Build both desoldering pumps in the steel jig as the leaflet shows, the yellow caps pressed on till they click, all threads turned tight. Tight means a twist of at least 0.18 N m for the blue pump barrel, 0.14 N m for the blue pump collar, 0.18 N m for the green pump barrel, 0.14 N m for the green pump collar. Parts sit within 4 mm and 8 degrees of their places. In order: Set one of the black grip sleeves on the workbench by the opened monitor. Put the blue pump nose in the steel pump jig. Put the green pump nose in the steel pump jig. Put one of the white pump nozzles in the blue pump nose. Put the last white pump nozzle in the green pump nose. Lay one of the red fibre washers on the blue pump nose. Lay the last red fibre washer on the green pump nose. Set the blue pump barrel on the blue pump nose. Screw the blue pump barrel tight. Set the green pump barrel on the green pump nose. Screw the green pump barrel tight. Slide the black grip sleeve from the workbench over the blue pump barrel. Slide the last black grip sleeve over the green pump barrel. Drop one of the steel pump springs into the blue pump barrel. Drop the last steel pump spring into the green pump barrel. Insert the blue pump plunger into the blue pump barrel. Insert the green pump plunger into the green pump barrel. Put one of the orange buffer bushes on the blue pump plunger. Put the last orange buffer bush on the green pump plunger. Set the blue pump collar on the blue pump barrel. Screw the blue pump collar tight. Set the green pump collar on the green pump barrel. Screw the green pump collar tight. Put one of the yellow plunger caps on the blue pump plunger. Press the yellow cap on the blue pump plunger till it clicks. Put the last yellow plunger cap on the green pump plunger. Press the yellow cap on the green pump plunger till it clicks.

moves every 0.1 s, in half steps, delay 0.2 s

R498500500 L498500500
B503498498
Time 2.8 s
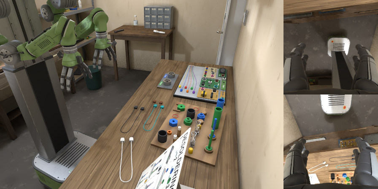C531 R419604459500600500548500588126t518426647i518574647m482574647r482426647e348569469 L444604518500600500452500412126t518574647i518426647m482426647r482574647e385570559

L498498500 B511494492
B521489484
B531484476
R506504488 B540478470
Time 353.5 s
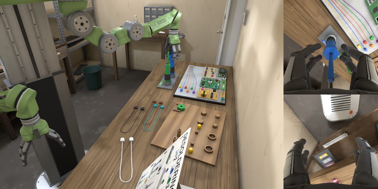C531 R396646388500600500578500562126t518426647i518574647m482574647r482426647e333605427 L550615566500600500542500409053t518535646i518466646m482465647r482535647e486560523

Lm500499500
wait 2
L497496499500468500500t500496500i500504500m500505500r500495500
L497496499500432500500
L497496499500408500500t500496500i500504500m500505500r500495500
L497496499500396500500t500499500i500501500m500502500r500498500
L497498499500388500500t500495499i500507499m500508498r500492498
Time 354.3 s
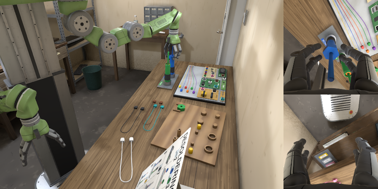C531 R396646388500600500578500562126t518426647i518574647m482574647r482426647e333605427 L550615566500600500569500427047t518532646i518468646m482469647r482531647e486563523

L497498499502386499500t500499500i500501500m500501500r500498500
L497498499502388499500t500497500i500505500m500506499r500494499
L499498498500388500500t500500501i500499501m500497501r500502501
L499498498500386500500
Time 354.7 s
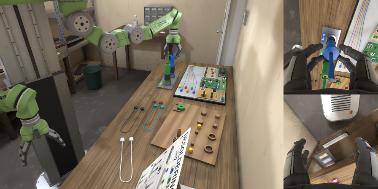C531 R396646388500600500578500562126t518426647i518574647m482574647r482426647e333605427 L550614566500600501599500512041t518529646i518472646m482474646r482527646e487567524

L497498499500386500500
L497500499500388500500
L497498499500388500500r500501500
L496498497500386500500
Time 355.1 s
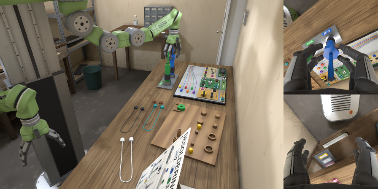C531 R396646388500600500578500562126t518426647i518574647m482574647r482426647e333605427 L550615566500600500565500576041t518529647i518472647m482472647r482528647e488570524

L497498499500386500500
L497498499500388500500
L497496499500388500500
L497498499500388500500
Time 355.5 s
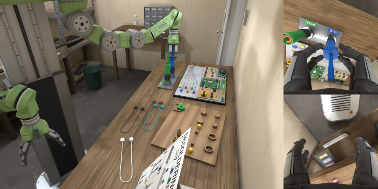C531 R396646388500600500578500562126t518426647i518574647m482574647r482426647e333605427 L550614566500600500486500599041t518529647i518472647m482471647r482529647e488573525

L497498499500386500500
L497498499500386500500
L497498499502388499500
L497498499502388499500
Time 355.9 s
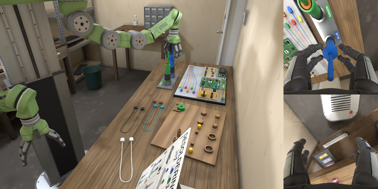C531 R396646388500600500578500562126t518426647i518574647m482574647r482426647e333605427 L550615566499600500417500556041t518529647i518472647m482471647r482529647e489574525

L496498497499388498500
L497496499499386498500
L497498499500388500500
L497498499500400500500
